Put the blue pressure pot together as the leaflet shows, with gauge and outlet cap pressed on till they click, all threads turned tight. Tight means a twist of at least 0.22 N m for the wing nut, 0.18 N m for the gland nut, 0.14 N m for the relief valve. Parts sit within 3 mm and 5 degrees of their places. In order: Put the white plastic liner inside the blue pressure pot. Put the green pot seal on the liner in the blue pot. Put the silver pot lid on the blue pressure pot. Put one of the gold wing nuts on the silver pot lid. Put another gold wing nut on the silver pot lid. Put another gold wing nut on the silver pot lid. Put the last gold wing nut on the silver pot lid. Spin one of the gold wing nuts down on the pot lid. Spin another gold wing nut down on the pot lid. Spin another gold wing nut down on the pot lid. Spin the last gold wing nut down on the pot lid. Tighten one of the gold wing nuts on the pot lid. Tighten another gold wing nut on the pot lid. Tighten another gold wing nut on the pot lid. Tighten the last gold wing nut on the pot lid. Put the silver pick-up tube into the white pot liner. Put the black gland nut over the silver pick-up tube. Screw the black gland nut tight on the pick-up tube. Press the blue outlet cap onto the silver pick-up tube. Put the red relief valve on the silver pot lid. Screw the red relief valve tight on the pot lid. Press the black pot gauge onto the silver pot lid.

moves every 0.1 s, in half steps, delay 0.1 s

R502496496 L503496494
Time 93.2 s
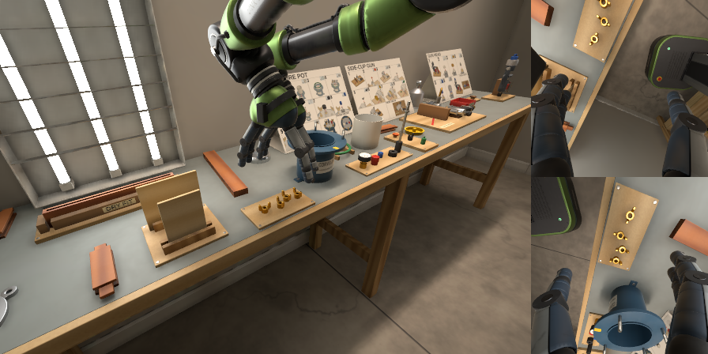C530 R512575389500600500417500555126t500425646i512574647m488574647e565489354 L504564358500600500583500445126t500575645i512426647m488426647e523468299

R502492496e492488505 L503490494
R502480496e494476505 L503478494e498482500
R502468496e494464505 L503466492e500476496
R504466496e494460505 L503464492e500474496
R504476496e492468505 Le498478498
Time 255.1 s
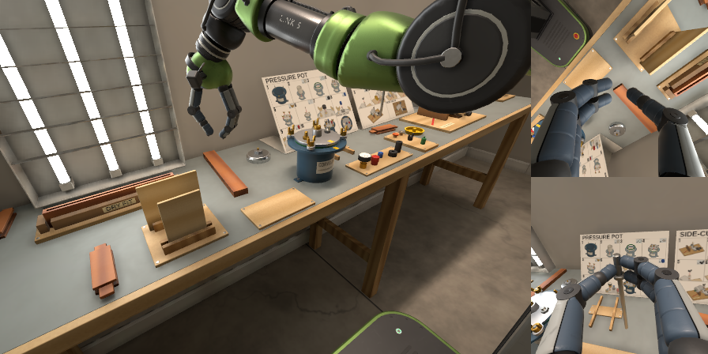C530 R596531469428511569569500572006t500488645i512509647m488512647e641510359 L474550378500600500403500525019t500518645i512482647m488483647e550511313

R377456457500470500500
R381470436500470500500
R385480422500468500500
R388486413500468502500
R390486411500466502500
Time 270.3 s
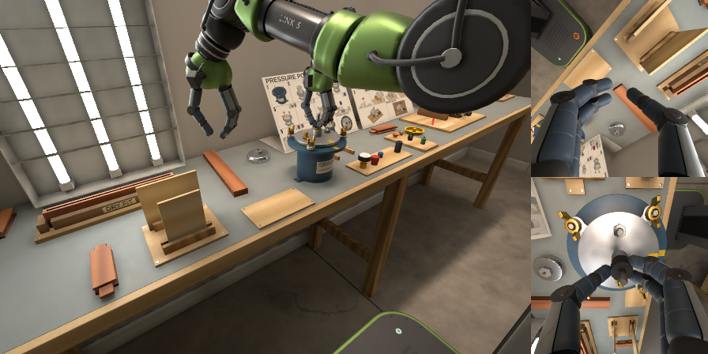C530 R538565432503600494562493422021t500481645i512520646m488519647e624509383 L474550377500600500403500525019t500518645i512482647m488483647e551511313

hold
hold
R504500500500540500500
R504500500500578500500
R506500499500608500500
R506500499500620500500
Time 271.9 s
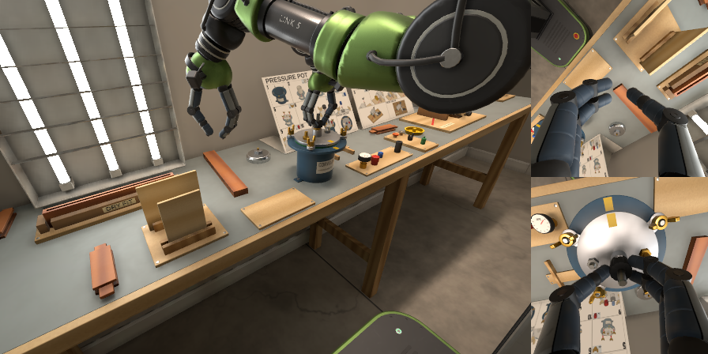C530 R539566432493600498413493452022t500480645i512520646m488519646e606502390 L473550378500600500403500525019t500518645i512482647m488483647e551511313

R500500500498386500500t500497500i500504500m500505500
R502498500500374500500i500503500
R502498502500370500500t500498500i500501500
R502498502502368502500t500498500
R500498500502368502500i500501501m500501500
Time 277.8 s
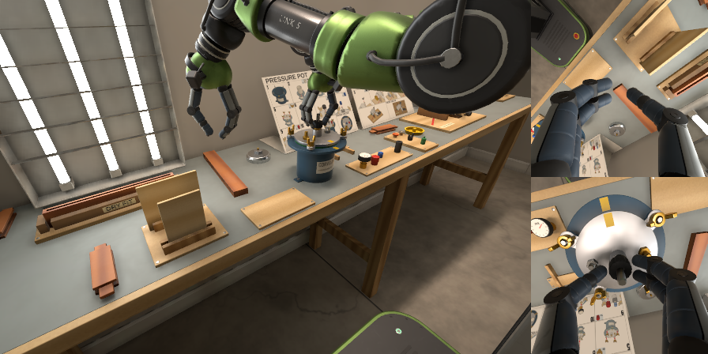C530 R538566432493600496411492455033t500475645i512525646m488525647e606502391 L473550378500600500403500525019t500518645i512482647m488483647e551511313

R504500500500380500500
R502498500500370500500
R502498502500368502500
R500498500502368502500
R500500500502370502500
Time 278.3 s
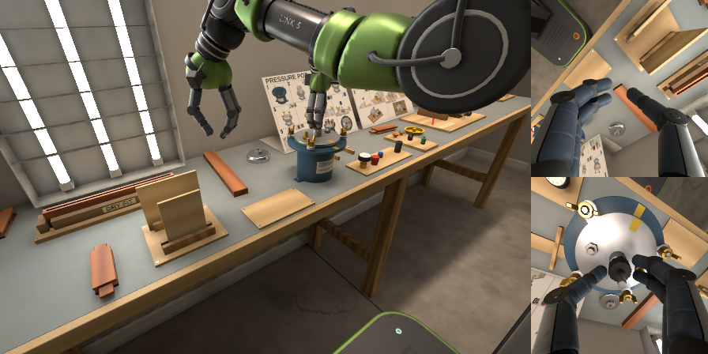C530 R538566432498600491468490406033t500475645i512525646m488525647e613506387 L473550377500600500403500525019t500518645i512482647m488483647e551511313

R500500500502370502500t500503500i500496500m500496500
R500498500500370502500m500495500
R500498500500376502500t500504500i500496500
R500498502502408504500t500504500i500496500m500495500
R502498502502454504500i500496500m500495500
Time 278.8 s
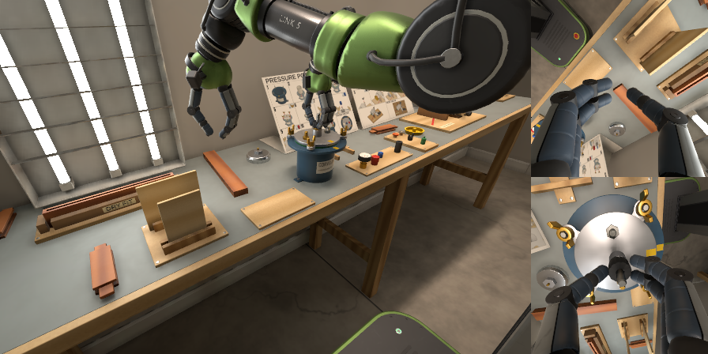C530 R538566431506599492557490419027t500477645i512521646m488521647e622508384 L473550378500600500403500525019t500518645i512482647m488483647e551511313

R504498500500522502500t500498500i500499500m500495500
R504498500500578500500t500503499i500497499m500497499
R504500502500614500500t500508497i500494498m500495498
R504500502502630500500t500514495i500491497m500492496
R504498502502634500500t500512496i500493498m500492497
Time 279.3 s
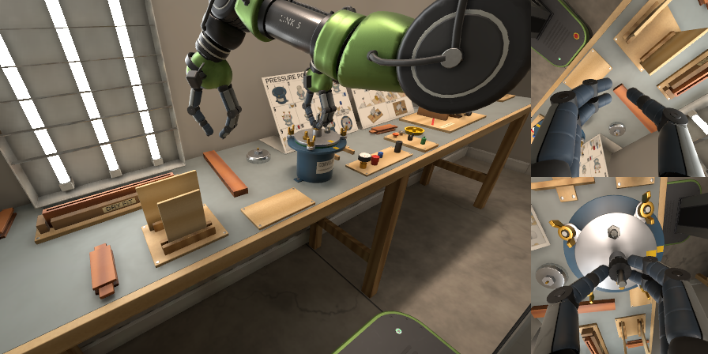C530 R538566432503600491536490407022t500479645i512518646m488518646e620508384 L473550377500600500403500525019t500518645i512482647m488483647e551511313

R504498500502636500500t500512496i500492497m500491497
R504498500502636500500i500492498
R504498500502634498500
R504496498500634498500t500511497
R504496498500626498500t500508498i500494498m500493498
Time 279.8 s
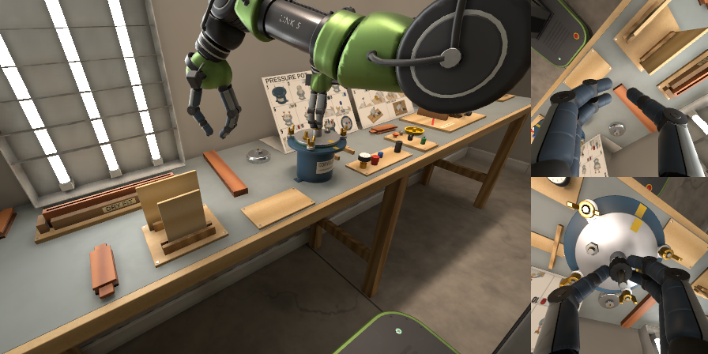C530 R539566432494600493443491418020t500480644i512518646m488518646e610504388 L474550378500600500403500525019t500518645i512482647m488483647e551511313

R504498500500590498500t500503499i500498499m500498499
R504498500500538498500t500499500i500501500m500501500
R502498500500472500500t500498500i500502500m500502500
R500498502500420500500t500497500i500503500m500503500
R500498502500386500500
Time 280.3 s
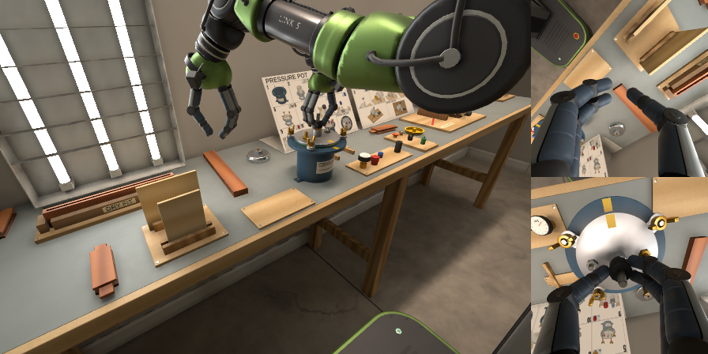C530 R539566432492600495415491448024t500478645i512519646m488520646e607503390 L473550378500600500403500525019t500518645i512482647m488483647e551511313

R502500502500374500500t500498500
R502498502502370500500
R500498500502368502500i500503500m500503500
R500498500502368502500
R500498500502368502500t500502501i500497500m500496500
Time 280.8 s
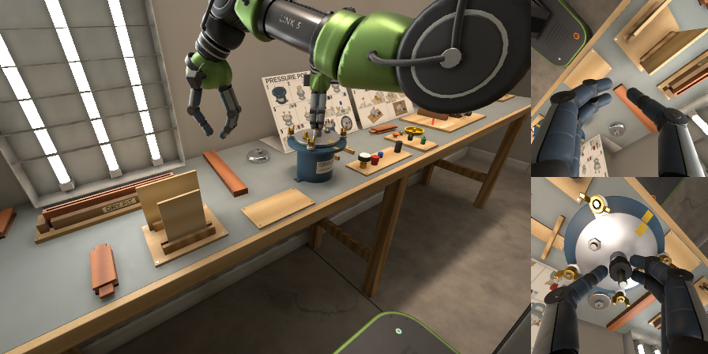C530 R538566432500600490495490401030t500476645i512523646m488523646e618507385 L473550377500600500403500525019t500518645i512482647m488483647e551511313

R500498500500370502500t500503501m500495500
R500498500500376502500
R500498500502410504500t500505500i500496500m500495500
R500498502502456504500t500501500i500496500m500495500
R504500500500522502500t500503499i500498499m500498499
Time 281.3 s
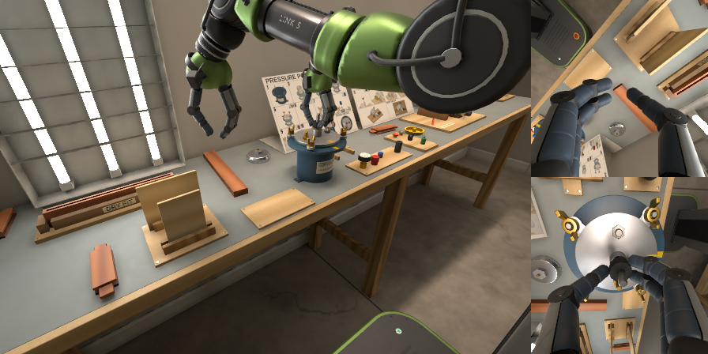C530 R538566432507600494570491429024t500479646i512520647m488519647e624509384 L474550378500600500403500525019t500518645i512482647m488483647e551511313

R504500502500578500500t500507497i500494498m500495498
R504500502500614500500t500512496i500491497m500492497
R504500502502628500500t500513495m500490496
R504498502502634500500i500492498
R504498500502634500500m500490497
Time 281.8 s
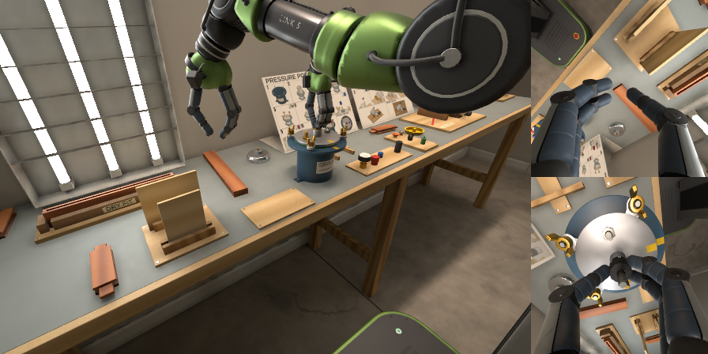C530 R538566432502600490527490404021t500480645i512518646m488518646e620508384 L473550378500600500403500525019t500518645i512482647m488483647e551511313

R504498500502634500500
R504498500502634498500i500491497
R504498498500634498500
R504496498500626498500t500508498i500493498m500492498
R504496500500590498500t500503499i500498499m500497499
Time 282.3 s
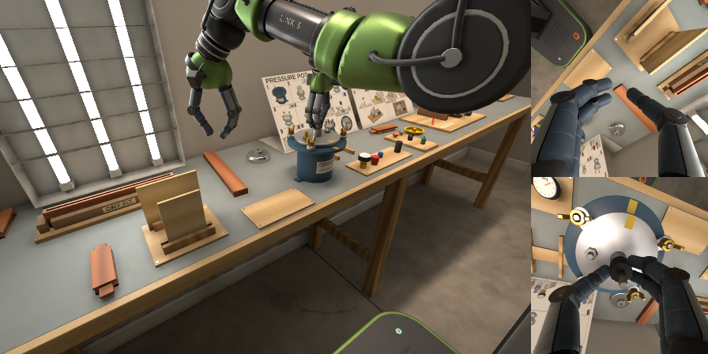C530 R539566432493600494429490430020t500481645i512518646m488518646e608504389 L474550377500600500403500525019t500518645i512482647m488483647e551511313

R502498500500540498500t500499500i500501500m500501500
R502498500500474498500t500498500i500502500m500502500
R500498502500420500500t500497500i500503500m500503500
R500498502500386500500t500497500i500503500m500504500
R502500502500374500500i500503500
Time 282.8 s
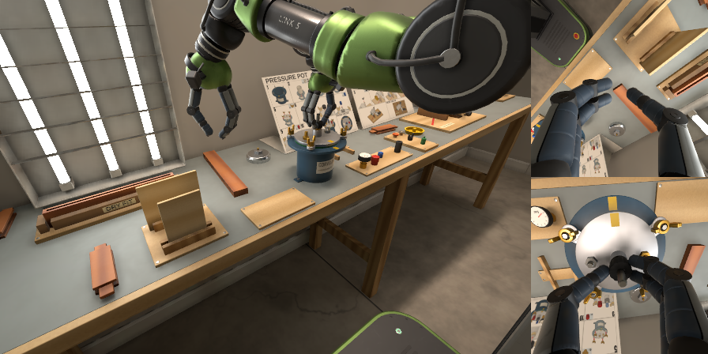C530 R538566432494600494428491431026t500477645i512521646m488521647e610504388 L473550378500600500403500525019t500518645i512482647m488483647e551511313

R502498500500370500500m500503500
R500498500500370500500t500499500i500502500
R500498500502370502500t500498500
R500500500502370502500t500503500i500496500m500496500
R500500500502370502500t500504500m500495500
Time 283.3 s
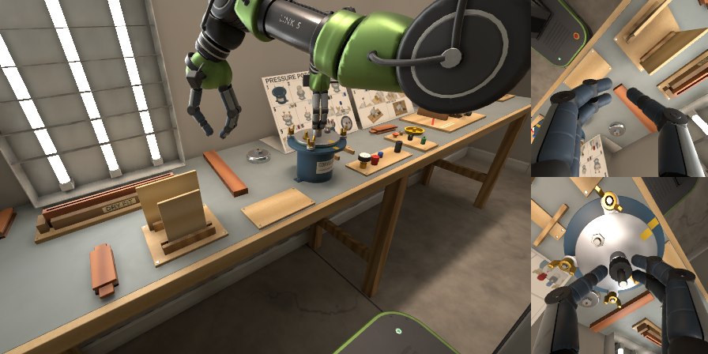C530 R538566432501600490504490401031t500475645i512524646m488524647e617507385 L473550377500600500403500525019t500518645i512482647m488483647e551511313

R500498500500376502500m500495500
R500498500500410504500t500504500i500496500m500495500
R500498500500456504500t500499500i500496500m500495500
R504498500500522502500t500502499i500498499m500498499
R506498501500576500500t500506498i500494498m500494498
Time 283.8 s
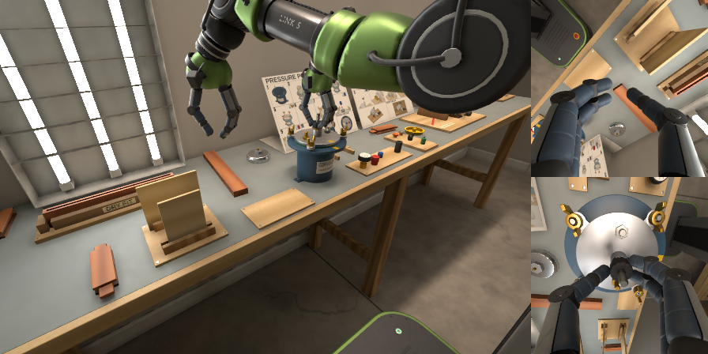C530 R538566432506600494571491430024t500478645i512520647m488519647e624509384 L474550377500600500403500525019t500518645i512482647m488483647e551511313

R504500502500614500500t500512496i500492497m500491497
R502500502502628500500t500513496i500492498m500490497
R504498502502632500500t500510497i500494498m500491497
R504498500502634498500t500511497i500493498m500490497
R504498500502634498500t500511496i500492497m500490496
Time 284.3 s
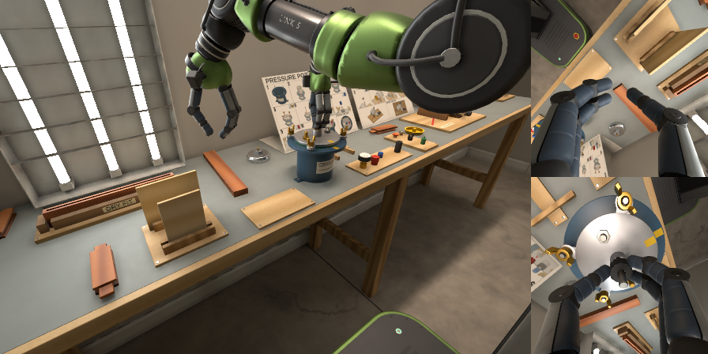C530 R538566432499600490498490401020t500481644i512518646m488519647e617507386 L473550378500600500403500525019t500518645i512482647m488483647e551511313

R504498500502634498500
R504498500502634498500
R504496500502626498500t500508497i500494498m500492497
R502496500500590498500t500503499i500498499m500497499
R502496500500550498500t500499500i500501500m500501500
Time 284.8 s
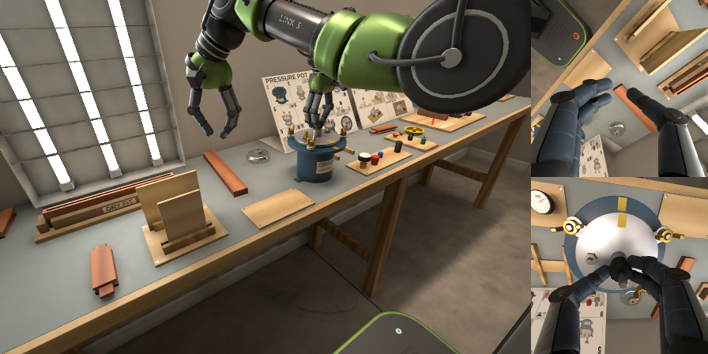C530 R539567432492600495423491437020t500481644i512518646m488518646e608504389 L474550377500600500403500525019t500518645i512482647m488483647e551511313

Rt500498500i500502500m500502500
Rt500497500i500503500m500503500
Rt500496500i500503500m500504500
Rt500497500
Rt500499500m500503500
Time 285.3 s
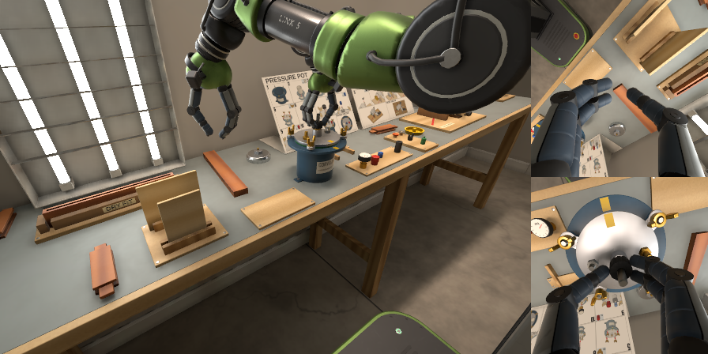C530 R539566432492600496411492455029t500476645i512522646m488522646e606502391 L473550378500600500403500525019t500518645i512482647m488483647e551511313

Rt500499500i500502500m500502500
hold
Rt500499501
Rt500499501
hold
Rt500499500
hold
R502500500500476500500
R500500500500434500500
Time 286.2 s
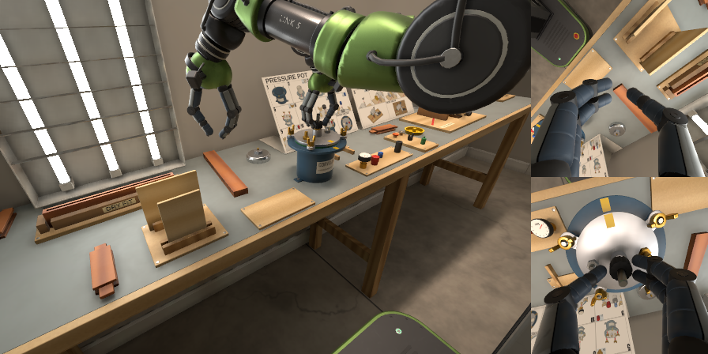C530 R539566432492600496411492455033t500474645i512525646m488525647e606502391 L473550378500600500403500525019t500518645i512482647m488483647e551511313

R500500500500396500500
R500500500500376500500
R502498500500370502500
R502498500500368502500
R502498500502368502500
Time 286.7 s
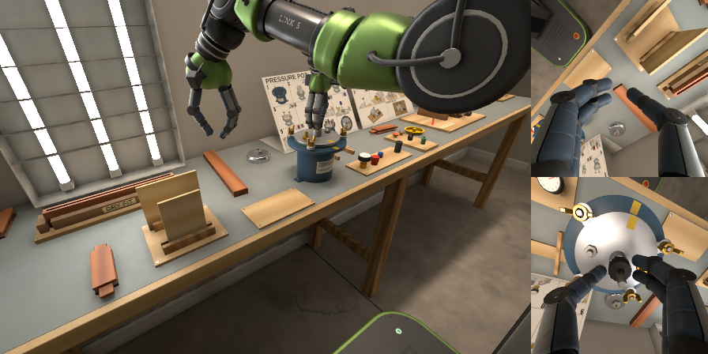C530 R538566432497600491468490406034t500474645i512525646m488525647e615506386 L473550377500600500403500525019t500518645i512482647m488483647e551511313

R500498500502368502500
R500498500502370502500t500505500i500496500m500495500
R500498500500370502500
R500498500502392502500m500495500
R500498502502430504500t500505500i500496500m500495500
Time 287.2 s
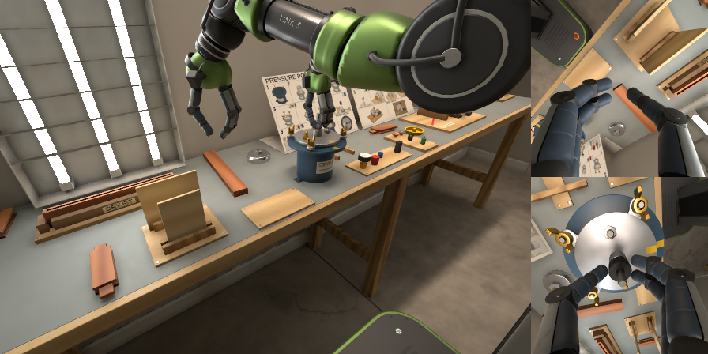C530 R538566432506599492558490419027t500477645i512522646m488521647e623508384 L473550378500600500403500525019t500518645i512482647m488483647e551511313

R502498502502488502500t500499500i500496500m500495500
R504500502500552502500t500502499i500499500m500498499
R504500502500598500500t500507498i500496499m500495498
R504500502500624500500t500513496i500493498m500492497
R504498502502632500500t500513496i500492497m500491497
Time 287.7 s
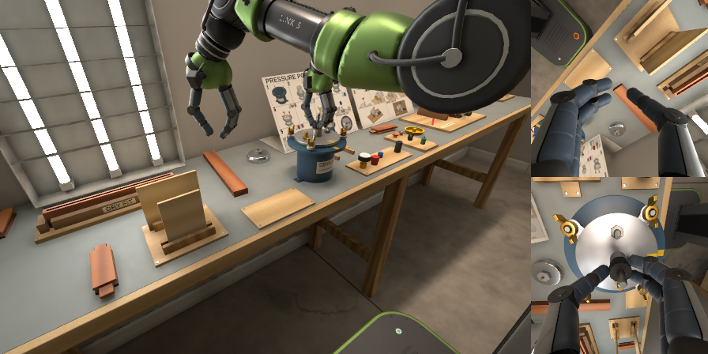C530 R538566432504600491545490411022t500480645i512519646m488519646e621508384 L474550377500600500403500525019t500518645i512482647m488483647e551511313

R504498500502634500500i500492498m500490497
R504498498502636500500i500491497m500489497
R504498498502636500500
R504496498502636498500t500512496m500490497
R504498498500634498500
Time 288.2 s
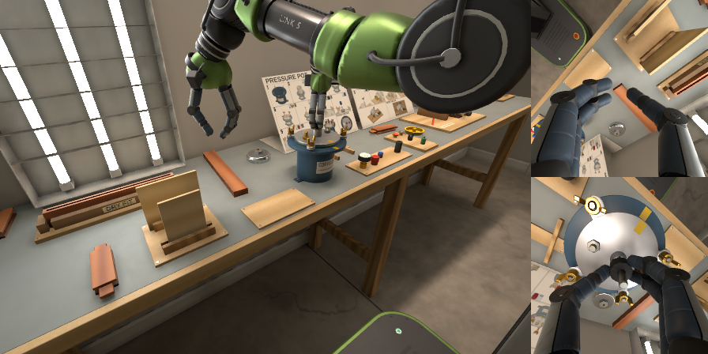C530 R538567432496600492460491409020t500481645i512518646m488518646e613506387 L474550378500600500403500525019t500518645i512482647m488483647e551511313

R504498498500610498500t500506498i500496499m500495499
R502498500500566498500t500501500i500500501m500499500
R502498500500506498500t500498500i500502500m500501500
R500498500498444500500t500497500i500503500m500503500
R500498500498400500500t500496499i500504499m500504499
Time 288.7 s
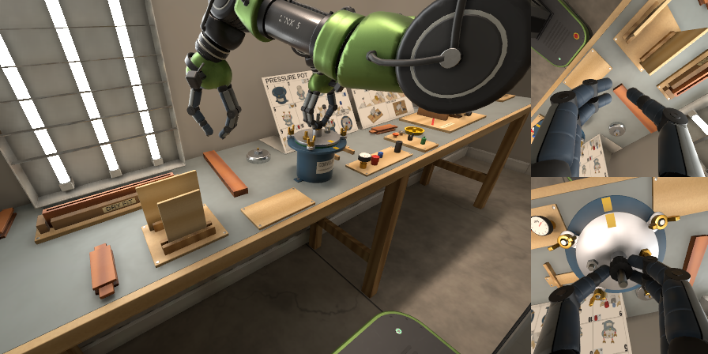C530 R539566432493600496415492448024t500479645i512520647m488519647e607503390 L473550377500600500403500525019t500518645i512482647m488483647e551511313

R500498502500378500500t500497500m500504500
R500498502500370500500t500498500
R502500500502368502500m500503500
R500498500502368502500t500499500
R500498500500370502500t500499500i500501501
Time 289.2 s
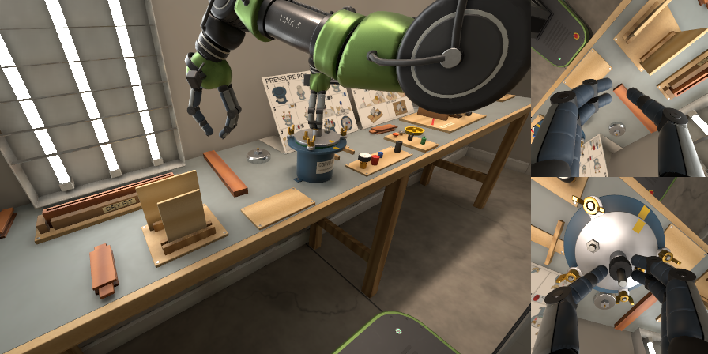C530 R538566432499600490476490403031t500475645i512524646m488523647e614506386 L473550377500600500403500525019t500518645i512482647m488483647e551511313

R500498500500370502500t500504500i500497501m500495500
R502500500500370502500m500495500
R500498500502390504500i500495500
R500498500502430504500t500504500i500495500m500495500
R502498500502488502500t500499500i500495500m500499500
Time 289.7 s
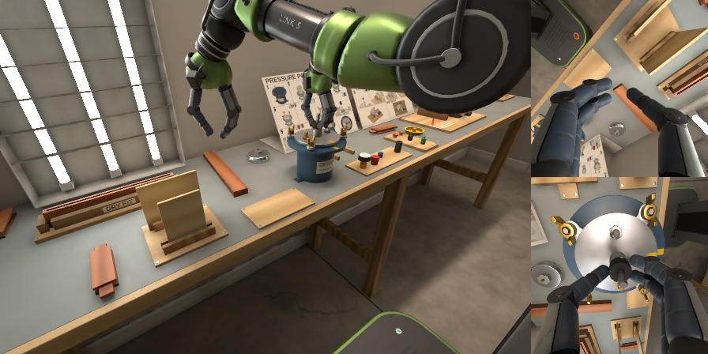C530 R538567432507599492563490423025t500478645i512521647m488521646e623508384 L473550378500600500403500525019t500518645i512482647m488483647e551511313

R504500500500552500500t500502499i500497499m500498499
R504500502500598500500t500507498i500494498m500495498
R504498502500624500500t500511496i500493497m500492497
R502498502502632500500t500512496i500493497m500492497
R504498500502634500500m500492497
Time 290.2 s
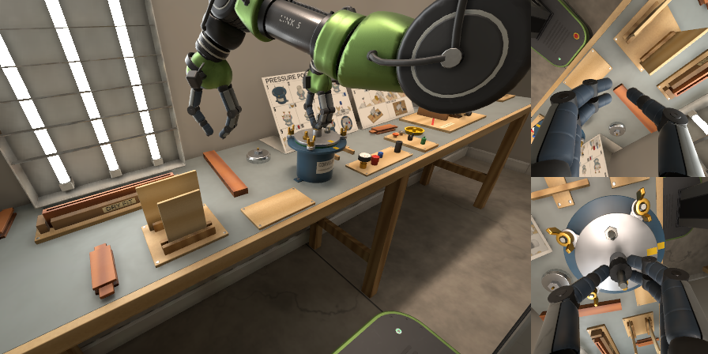C530 R538567432504600491536490407021t500480645i512518646m488519646e621508384 L474550378500600500403500525019t500518645i512482647m488483647e551511313

R504496500502634500500t500511496i500492497m500491497
R504496500502634500500
R502496500502634498500
R502496498502634498500
R502496500500610498500t500506498i500496499m500496499
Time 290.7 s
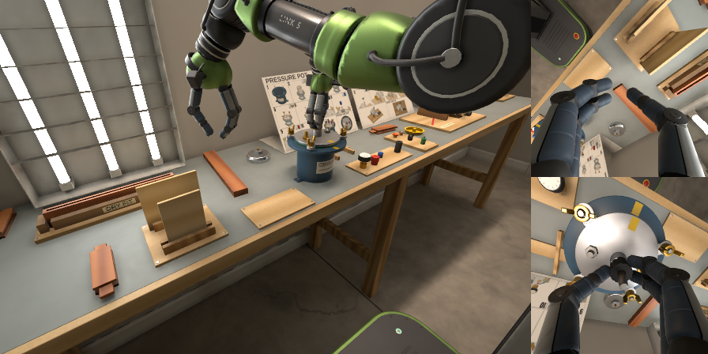C530 R539567432494600493436491424020t500481644i512518646m488519646e609504389 L474550377500600500403500525019t500518645i512482647m488483647e551511313

R502496500500566498500t500501500i500500501m500501500
R500496502500506498500t500498500i500502500m500502500
R500498502500444500500t500497500i500502500m500503500
R500498500498402500500t500497500i500503499m500503500
R502498500498380500500
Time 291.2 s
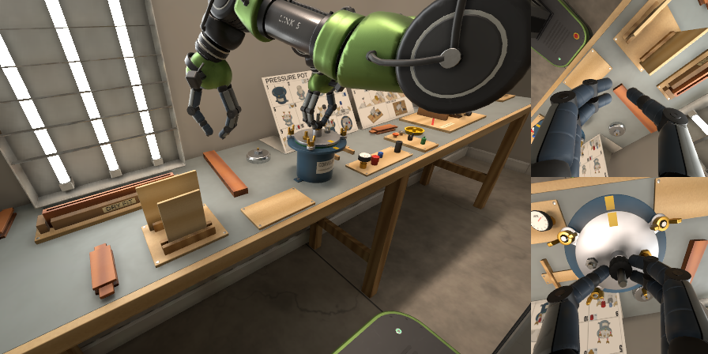C530 R538567432493600495423491437026t500478645i512521647m488521646e609504389 L473550378500600500403500525019t500518645i512482647m488483647e551511313

R502498500500372500500t500499500
R502500500502370500500t500499500i500502500m500501500
R500500500502368502500t500498500m500502500
R500498500502368502500t500498501i500502501
R500498500500370502500t500503501i500496501m500496501
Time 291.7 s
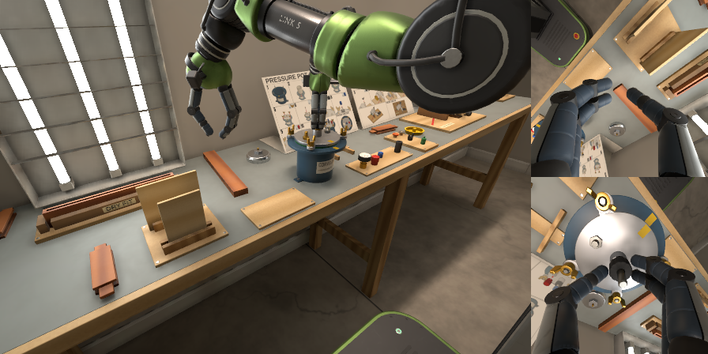C530 R538567432500600490495490401030t500476645i512523646m488523646e616507386 L473550377500600500403500525019t500518645i512482647m488483647e551511313

R500498500500370502500m500496501
R500498500500392504500t500505500i500495500m500496500
R500498502502430504500t500505500i500494500m500494500
R502498500502490502500t500503500i500499500m500494500
R504498500500552500500t500503499i500496498m500497499
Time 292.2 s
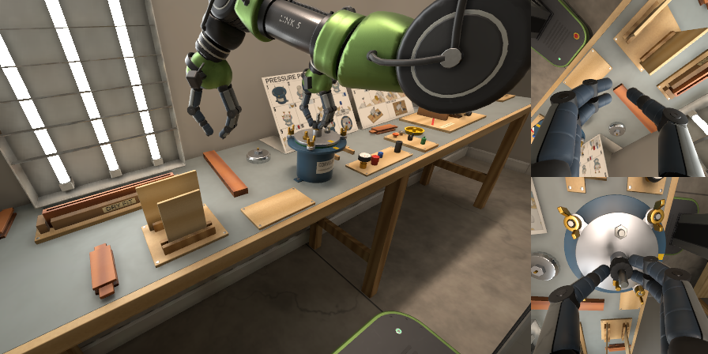C530 R538567432507600493570491429024t500479646i512521647m488520647e623509384 L474550378500600500403500525019t500518645i512482647m488483647e551511313

R504500502500598500500t500507497i500492497m500493497
R504500502500622500500t500511495i500490496m500491496
R504498502502630500500i500492498m500492497
R504498502502632500500t500512496i500491498m500491497
R504496500502634500500t500512496i500490497m500490497
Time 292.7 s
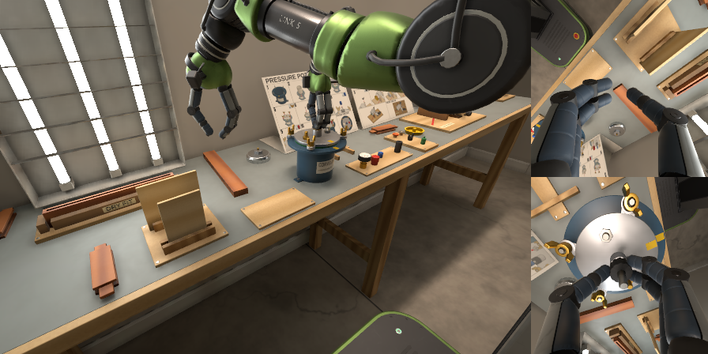C530 R538567432502599490517490402020t500481645i512518646m488519646e619508385 L473550378500600500403500525019t500518645i512482647m488483647e551511313

R504496500502634500500
R502496500502634498500
R502496500502634498500
R502496500500610498500t500506498i500495498m500495498
R502496500500570498500t500501500i500500501m500501500
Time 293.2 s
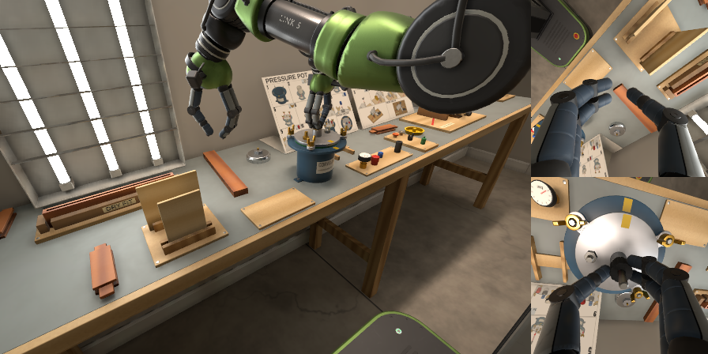C530 R539567432492600495423491437020t500481645i512518646m488518646e608503390 L474550377500600500403500525019t500518645i512482647m488483647e551511313

Rt500499500i500502500m500502500
Rt500497500i500503500m500503500
Rt500496500i500503499m500504500
Rt500496500i500503500m500504500
Rt500498500i500502500
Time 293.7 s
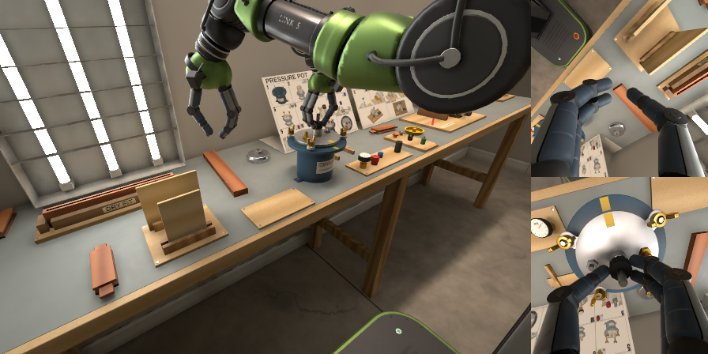C530 R539566432492600496411491455027t500478645i512522647m488522647e606502391 L473550378500600500403500525019t500518645i512482647m488483647e551511313

Ri500503500m500502500
Rt500499500i500502500
hold
hold
Rt500499500
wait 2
R502500500500456500500
R502500500500412500500
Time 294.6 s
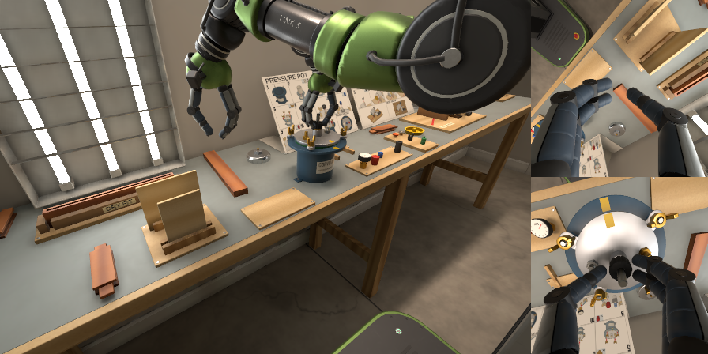C530 R539566432492600496412491454033t500474645i512525647m488525647e606502391 L473550378500600500403500525019t500518645i512482647m488483647e551511313

R502500500500380500500
R502500500502370500500
R502498500502368502500
R500498500502368502500
R500498500502368502500
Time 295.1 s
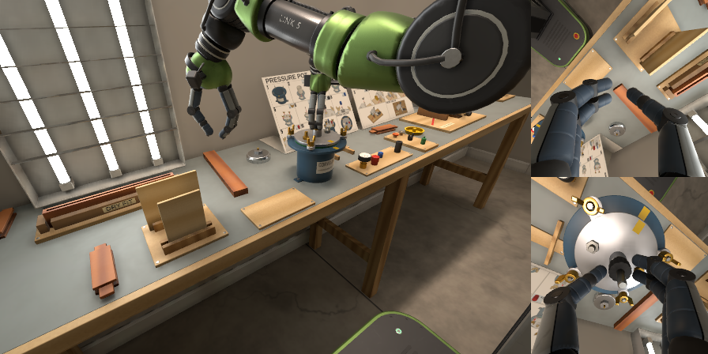C530 R538567432498600491477490403033t500474645i512525647m488525647e613506387 L473550377500600500403500525019t500518645i512482647m488483647e551511313

R500500500502368502500t500503500i500495500m500496500
R502500500500370502500t500504500m500495500
R500498500500376502500t500504500i500495500m500495500
R500498502502410502500t500504500i500494500m500495500
R500498502502456504500t500499500i500495500m500495500
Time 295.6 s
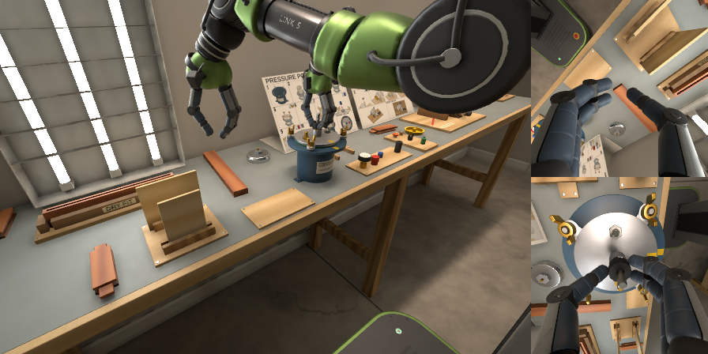C530 R538567432507599492564490424026t500477645i512520647m488520647e623508384 L473550378500600500403500525019t500518645i512482647m488483647e551511313

R504498500500522502500t500500501i500499500m500499500
R504498502500578500500t500505499i500495498m500496499
R504498502500614500500t500510497i500492497m500493497
R502500502502630500500t500513495i500490496m500490496
R502498502502634500500i500492497
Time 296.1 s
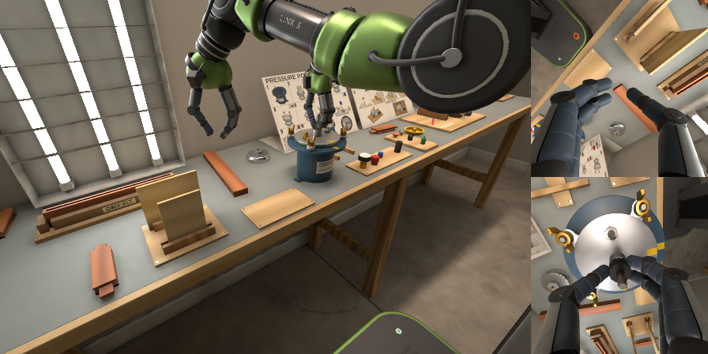C530 R538567432503600491536490407021t500479645i512517646m488518646e622508384 L473550378500600500403500525019t500518645i512482647m488483647e551511313

R504498500502636500500t500512496i500491497m500489497
R504496500502636500500
R504496500502636498500i500490497
R504496500502634498500
R504496500500626498500t500509497i500493498m500492497
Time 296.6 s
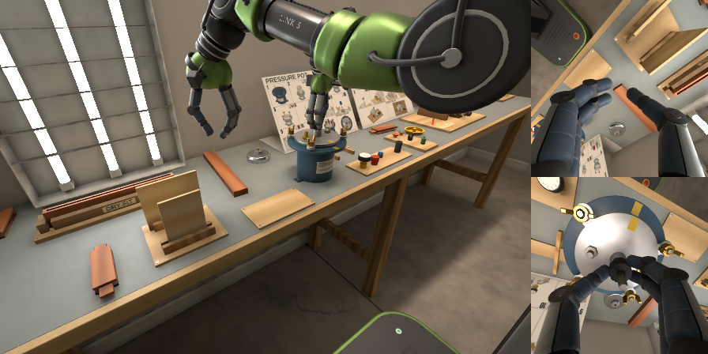C530 R539567432493600493436491424020t500480645i512517646m488518647e610504388 L474550377500600500403500525019t500518645i512482647m488483647e551511313

R502496500500590498500t500503499i500498499m500497499
R502498502500540498500t500499500i500501500m500501500
R502498502500474498500t500498500i500502500m500502500
R500498502500420498500t500497500i500503500m500504500
R502498500500386500500t500496500i500503500m500504500
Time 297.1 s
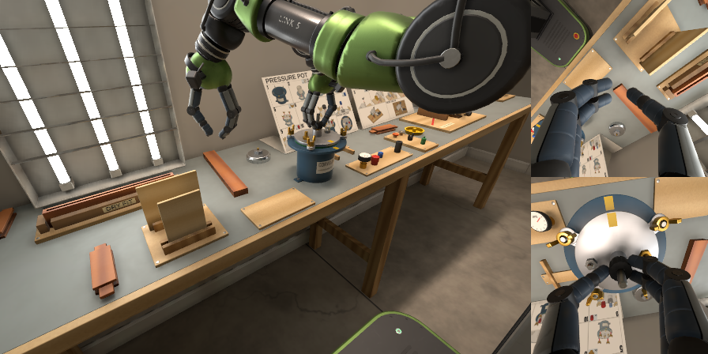C530 R538567432493600495418491443024t500478645i512520647m488519647e607503390 L473550377500600500403500525019t500518645i512482647m488483647e551511313

R502498500500372500500i500503500
R502498500500370500500t500499500m500502500
R500498500500370500500i500502500m500503500
R500500500502370502500t500499500i500502500m500502500
R500500500502368502500t500503501i500495500m500495500
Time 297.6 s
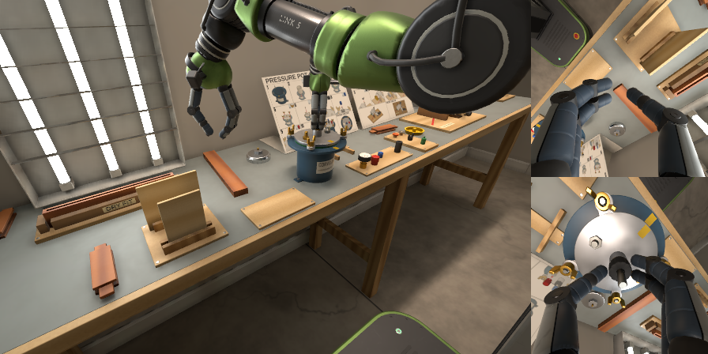C530 R538567432501600490504490401032t500475645i512524647m488524647e617507385 L474550377500600500403500525019t500518645i512482647m488483647e551511313

R500498500502368502500t500504501
R500498500500376502500
R500498500500410504500t500506500i500494500m500494500
R502498502502456504500t500501500i500497500m500494500
R504498502502522502500t500504499i500496499m500497499
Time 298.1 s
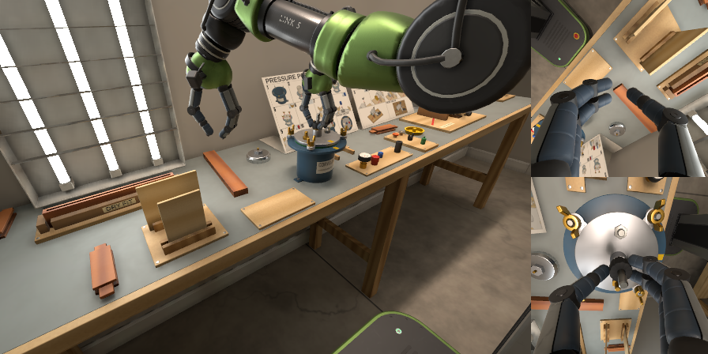C530 R538567432507600493570491429023t500479646i512520648m488519647e623509384 L474550378500600500403500525019t500518645i512482647m488483647e551511313

R504498502500578500500t500509497i500492497m500493497
R504500502500614500500t500514495i500489496m500490496
R502498502500628500500t500514494
R504498502502632500500t500514495i500490497m500488496
R504498500502634500500
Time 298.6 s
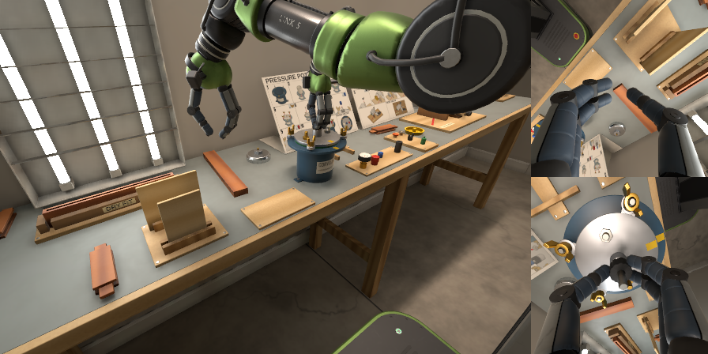C530 R538567432500600490508490401020t500481645i512518647m488518647e619507385 L473550378500600500403500525019t500518645i512482647m488483647e551511313

R504496500502636498500
R504496500502636498500
R504496500502634498500
R504496500502628498500t500510497i500492497m500491497
R502496500500592498500t500503499i500497499m500497499
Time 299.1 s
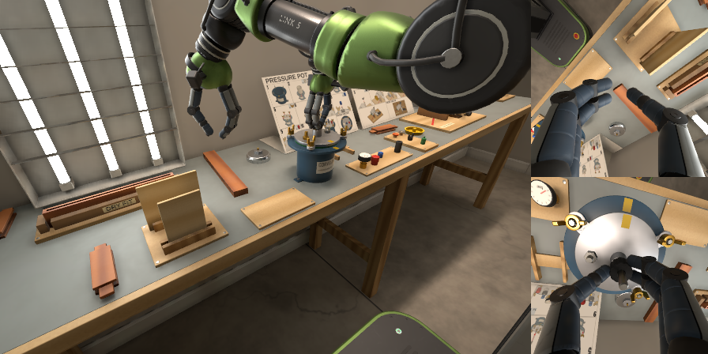C530 R539567432493600494429491430020t500481645i512518647m488518647e610504388 L473550377500600500403500525019t500518645i512482647m488483647e551511313

Rt500499500i500501500m500501500
Rt500498500i500502500m500502500
Rt500497500i500503500m500504500
Rt500496500i500504500m500504500
Rt500495500i500505500m500505500
